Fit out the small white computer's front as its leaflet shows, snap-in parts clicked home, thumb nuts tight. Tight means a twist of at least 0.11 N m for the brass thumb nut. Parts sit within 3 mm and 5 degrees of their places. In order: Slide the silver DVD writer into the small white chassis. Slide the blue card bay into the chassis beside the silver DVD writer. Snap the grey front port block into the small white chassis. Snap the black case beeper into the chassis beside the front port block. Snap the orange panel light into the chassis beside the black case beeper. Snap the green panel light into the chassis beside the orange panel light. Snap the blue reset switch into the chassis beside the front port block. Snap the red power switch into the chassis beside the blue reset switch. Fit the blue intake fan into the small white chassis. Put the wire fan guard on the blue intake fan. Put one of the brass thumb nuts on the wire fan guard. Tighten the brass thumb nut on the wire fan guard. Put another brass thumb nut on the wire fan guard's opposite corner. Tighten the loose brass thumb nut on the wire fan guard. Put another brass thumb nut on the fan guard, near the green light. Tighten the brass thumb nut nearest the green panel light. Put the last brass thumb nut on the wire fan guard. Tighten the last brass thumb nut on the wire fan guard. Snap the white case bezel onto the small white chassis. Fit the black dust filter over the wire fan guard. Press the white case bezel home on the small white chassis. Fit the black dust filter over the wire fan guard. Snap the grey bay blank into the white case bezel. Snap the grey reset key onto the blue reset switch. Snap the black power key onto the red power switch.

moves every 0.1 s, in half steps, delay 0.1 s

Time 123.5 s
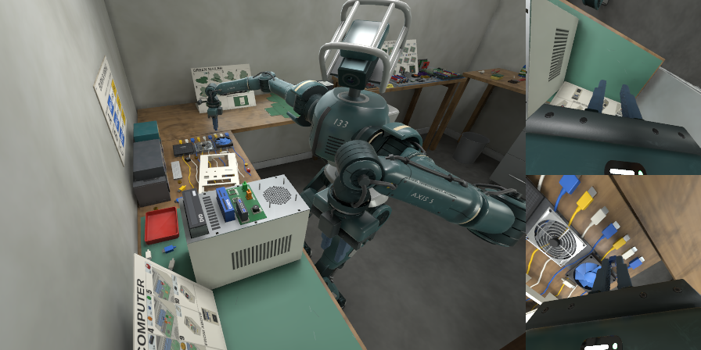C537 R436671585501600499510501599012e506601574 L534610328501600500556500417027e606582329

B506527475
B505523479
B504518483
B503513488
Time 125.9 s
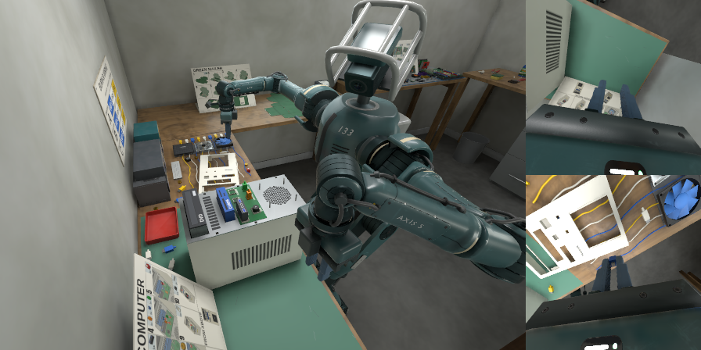C537 R461645515500600500499500600012e518599564 L526610319500600500548500412027e596582312

R516468395500490500500
R516466395500492500500
R518468393499492499500
R518468393499492499500
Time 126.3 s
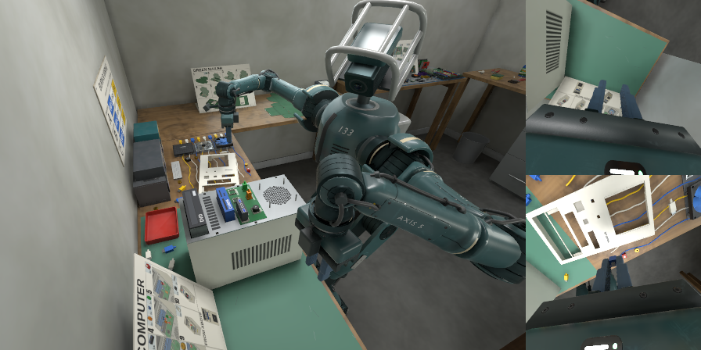C537 R464638493501600500493500600012e505594556 L526610319500600500548500412027e596582312

R518468393500490500500
R518468393500490500500
R516468395500492500500e445464421
R515468393497492500500e452462417
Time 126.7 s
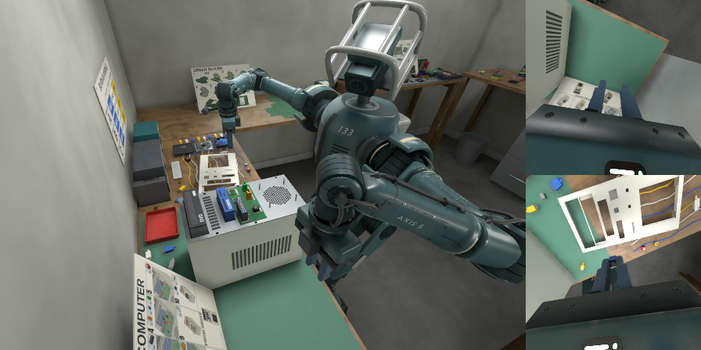C537 R468632471501600501486499599012e492588542 L526610319500600500548500412027e596582312

R515466393497492500500
R516468395500492500500
R518468393500492500500
R518468393500490500500
